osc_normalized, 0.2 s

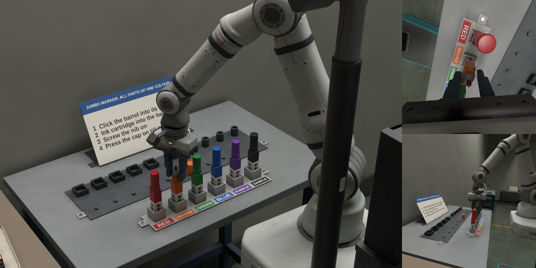R 413 233 116, 0 0 -100, 88 47 0, 30. Base. Camera -820 907 1036, 74 -45 -49, -52 -85 -1

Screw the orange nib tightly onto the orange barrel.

[0.002, -0.002, 0.004, 0.001, 0.000, 0.575, 0.71, 0.000, 0.000, 0.000]
